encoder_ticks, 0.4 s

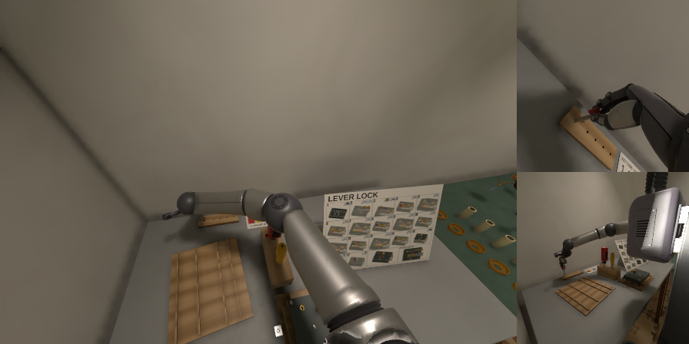R joints 85 -4 72 63 55 62 -98, 579 149 915, 0 0 -100, 100 1 0, 1, tips 13 34 105, 20 47 105, 5 47 105, -9 34 53. Torso joints 836. Base. Camera 133 -15 1514, 72 -13 -68, -17 -98 0
3019,1999,2872,2759,2675,2753,935,1,13,34,105,20,47,105,5,47,105,-9,34,53,836,0,0,2048

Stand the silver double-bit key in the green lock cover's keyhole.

3086,2080,2882,3009,2685,2983,1222,0,14,43,102,19,42,103,5,43,103,-9,34,51,836,0,0,2048
